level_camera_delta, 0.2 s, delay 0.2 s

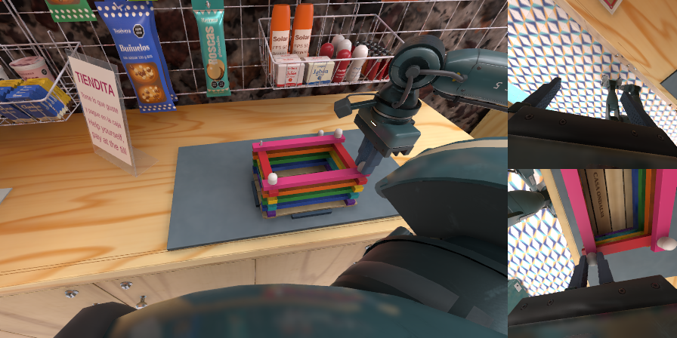R 236 328 334, 0 100 1, -17 0 99, 18. L -566 138 11, 0 100 0, 83 0 56, 110. Base. Head -34 46. Camera 474, 0 71 70, 100 0 0

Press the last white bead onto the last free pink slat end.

R500499500501500500511 L500500500 B500500500
